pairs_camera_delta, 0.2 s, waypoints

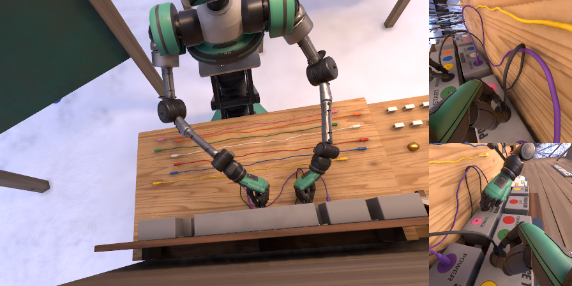R 167 219 817, 19 93 32, 97 -14 -18, 1, tips 15 36 124, 16 59 126, 7 45 63, -10 43 56, -22 41 51. L 374 231 899, 30 94 19, 93 -24 -26, 0, tips 15 -39 125, 16 -62 125, 7 -45 63, -10 -43 56, -22 -42 51. Base. Camera 1021, -18 -35 -92

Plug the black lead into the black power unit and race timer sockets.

R: position x=+0 y=+5 z=-1 rotation rx=+0.1 ry=+0.2 rz=+0.5 grip=-1 thumb thumb_x=+2 thumb_y=+22 thumb_z=-9 index index_x=+4 index_y=-23 index_z=-10 middle middle_x=+0 middle_y=+0 middle_z=+0 ring ring_x=-1 ring_y=+0 ring_z=+0 little little_x=+0 little_y=+0 little_z=+0 | L: position x=+1 y=+2 z=-1 rotation rx=-0.1 ry=+0.0 rz=+0.0 grip=+1 thumb thumb_x=+1 thumb_y=-15 thumb_z=-6 index index_x=+2 index_y=+15 index_z=-5 middle middle_x=+0 middle_y=+0 middle_z=-1 ring ring_x=+0 ring_y=+0 ring_z=+0 little little_x=+0 little_y=+0 little_z=+0
